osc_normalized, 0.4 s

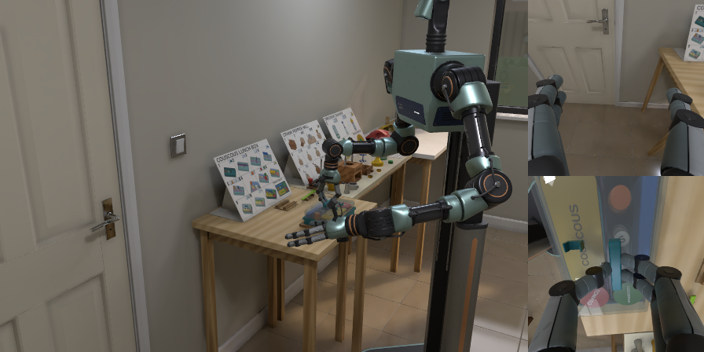R 322 -297 937, 3 -4 -100, 77 -64 5, 7, tips 0 -13 145, 12 12 146, -12 12 147. L 560 313 1082, 75 -58 -32, -62 -78 -4, 126, tips 0 75 145, 12 -74 147, -12 -74 147. Base. Camera 837 1584 1661, -12 -95 -30, -99 13 -1

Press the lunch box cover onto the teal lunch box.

[-0.004, 0.004, -0.047, 0.000, 0.000, 0.000, 1.00, 0.000, 0.000, 0.000, 0.000, 0.000, 0.000, 0.000, 0.000, 0.000, -0.003, 0.003, 0.001, 0.000, 0.000, 0.000, -1.00, 0.000, 0.000, 0.000, 0.000, 0.000, 0.000, 0.000, 0.000, 0.000, 0.000, 0.000, 0.000]
